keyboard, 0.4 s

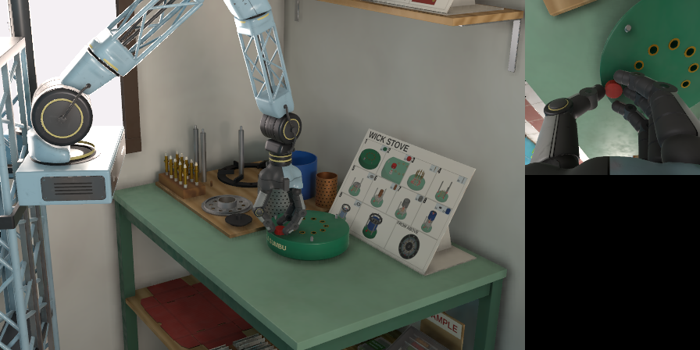R 51 836 1897, 0 100 0, 97 0 25, 31, tips 0 -24 174, 30 10 174, 0 30 179, -30 10 173. Base. Camera 1717, 0 34 94, 100 -1 0

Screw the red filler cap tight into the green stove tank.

> r2 z10 thumb 0 -7 2 index 0 14 4 middle 0 -1 0 ring 0 14 4
